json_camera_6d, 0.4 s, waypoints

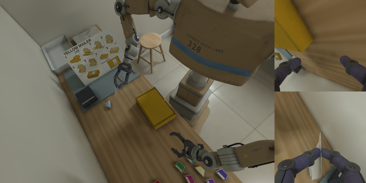R -118 -36 871, -36 93 3, -86 -32 -40, 0, tips 0 -6 146, 0 6 147. L 200 285 778, -49 0 87, 11 99 6, 69, tips 0 43 146, 0 -42 146. Base. Camera 950, -11 -47 -88
{"right": {"position": [-0.118, -0.036, 0.871], "rotation": [0.368, 0.168, -0.915, -0.858, -0.318, -0.403], "gripper": 0.000, "thumb": [0.000, -0.006, 0.146], "index": [0.000, 0.006, 0.147]}, "left": {"position": [0.200, 0.285, 0.778], "rotation": [0.867, -0.126, 0.481, 0.109, 0.992, 0.064], "gripper": 0.069, "thumb": [0.000, 0.043, 0.146], "index": [0.000, -0.042, 0.146]}, "base": [0.000, 0.000, 0.000]}

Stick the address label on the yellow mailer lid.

{"right": {"position": [-0.008, -0.061, 0.860], "rotation": [0.600, 0.037, -0.799, -0.706, -0.446, -0.550], "gripper": 0.000, "thumb": [0.000, -0.001, 0.143], "index": [0.000, -0.003, 0.142]}, "left": {"position": [0.200, 0.286, 0.778], "rotation": [0.863, -0.140, 0.485, 0.119, 0.990, 0.073], "gripper": 0.069, "thumb": [0.000, 0.043, 0.146], "index": [0.000, -0.042, 0.146]}, "base": [0.000, 0.000, 0.000]}
